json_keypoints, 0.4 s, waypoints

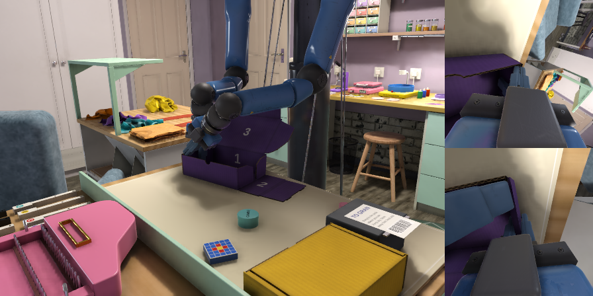R 480 -100 37, 15 0 -99, 3 -100 0, 14. L 538 -86 88, 7 -70 -71, 2 -71 71, 0. Base. Camera 1289 713 423, -72 -63 -29, -65 76 -3
{"right": {"points": [462.2, -99.8, 156.2, 479.3, -82.8, 37.4, 480.2, -116.7, 37.5]}, "left": {"points": [529.0, -1.4, 172.7, 538.2, -93.2, 95.3, 537.7, -78.8, 80.8]}, "base": [0.0, 0.0, 0.000]}

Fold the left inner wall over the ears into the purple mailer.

{"right": {"points": [462.3, -99.7, 154.6, 479.3, -83.3, 35.9, 480.2, -116.0, 36.0]}, "left": {"points": [525.5, -4.4, 166.2, 535.6, -94.4, 86.5, 535.0, -76.0, 69.6]}}
